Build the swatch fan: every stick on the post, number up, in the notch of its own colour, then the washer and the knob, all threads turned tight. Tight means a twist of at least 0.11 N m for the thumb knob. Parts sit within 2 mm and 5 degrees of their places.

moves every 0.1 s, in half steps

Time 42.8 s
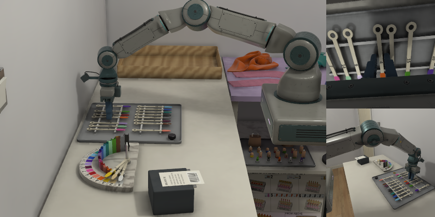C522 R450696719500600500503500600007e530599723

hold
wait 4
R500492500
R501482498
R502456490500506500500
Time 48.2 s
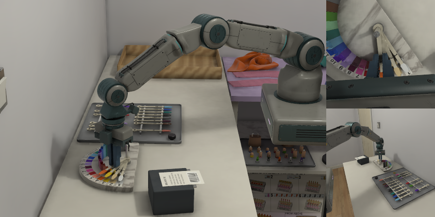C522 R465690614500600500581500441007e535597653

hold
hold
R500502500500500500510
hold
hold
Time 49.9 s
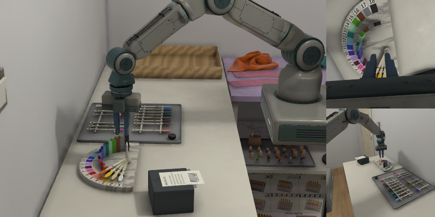C522 R471672634500600500600501493017e540573670

R533504615501404498500
R533514615500404500500e510462586
R532528617500404500500
R533540615501404498500
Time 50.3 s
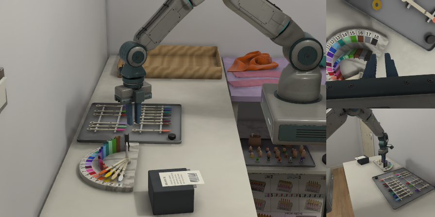C522 R478675659499600500579500561017e542564690

R531548614501404498500
R530546612500408500500
R529544603500414500500
R524534579500434500500
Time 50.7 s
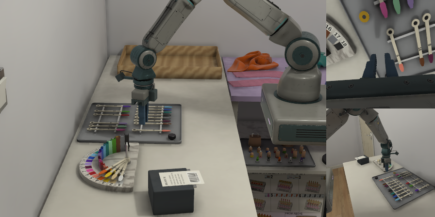C522 R485685682500600500522500597017e543566709

R513522547501460498500
R504508521500480500500
R501502507500494500500
R501500503
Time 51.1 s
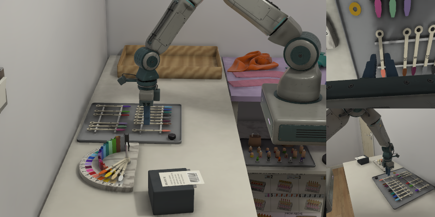C522 R487688689500600500503500600017e543567715

hold
hold
R500506500
R500514500
R501526503
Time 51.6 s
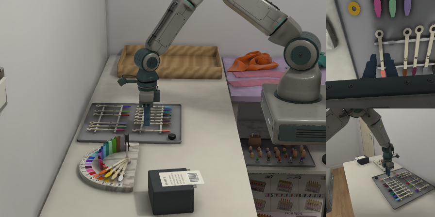C522 R487689689500600500503500600017e543568715

R501534503
R500530500
R500520500
hold
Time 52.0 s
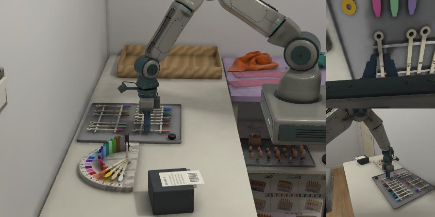C522 R487695689500600500503500600017e540571715

hold
R500500500500500500483
R500500500
hold
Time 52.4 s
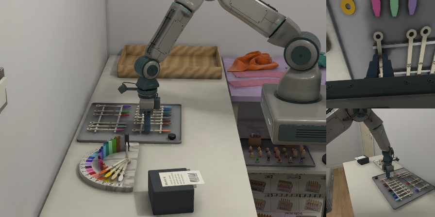C522 R487696689500600500503500600007e540571715

hold
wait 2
R500492500
R499480497
R497456492500508500500
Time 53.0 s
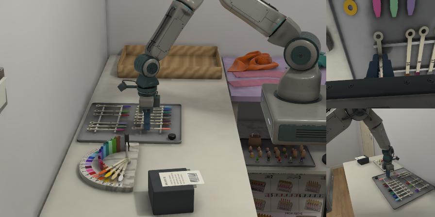C522 R487693689500600500504500600007e541570715

R495432481500520500500
R487418452500546500500
R478416422500572500500
R472434400501590498500
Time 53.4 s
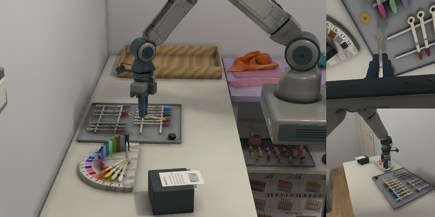C522 R483675677500600500544500590007e545562707

R470458393500600500500
R468480392500602500500
R467494389500604500500
R467500389500604500500
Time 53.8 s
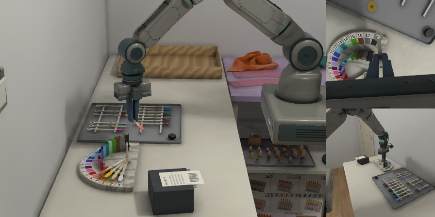C522 R476672653501600500594499533007e543564687

R469502390500604500500
R469502390501604503500
R468504392501602503500
R472510398499596502500
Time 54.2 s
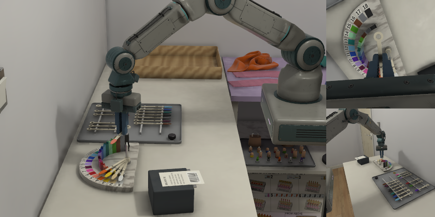C522 R469672629500600501591500459007e540574667

R475516412500584500500
R483516441500558500500
R491514468499532502500
R496506490
